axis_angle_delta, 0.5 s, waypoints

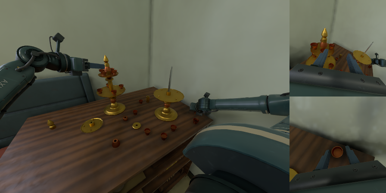R 297 -691 25, 33 -65 -68, -89 -46 1, 49. L 616 -181 348, 31 -92 -24, -95 -32 2, 60. Base. Head -39 29. Camera 100 -57 440, 68 -55 -48, -63 -78 0

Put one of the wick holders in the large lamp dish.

right position: 0.0 0.0 0.0; gripper: 0.0
left position: 0.0 0.0 0.0
base: 0.0 0.0 0.0
head: -0.1 0.0
